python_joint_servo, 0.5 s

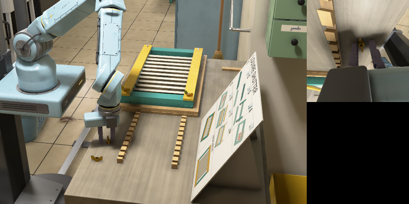R joints 13 48 -41 107 33 50 -26, 433 -329 19, 0 0 -100, -93 -37 0, 25. Torso joints 512. Base. Camera 752 -1459 773, -14 87 -47, 99 16 0
arm.servo_j([0.223, 0.845, -0.723, 1.874, 0.582, 0.868, -0.450])
arm.gripper.move(0.025)
torso.move(0.512)
base.move(0.000, 0.000, 0.000)

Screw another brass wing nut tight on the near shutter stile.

arm.servo_j([0.229, 0.850, -0.718, 1.878, 0.591, 0.859, -0.454])
arm.gripper.move(0.000)
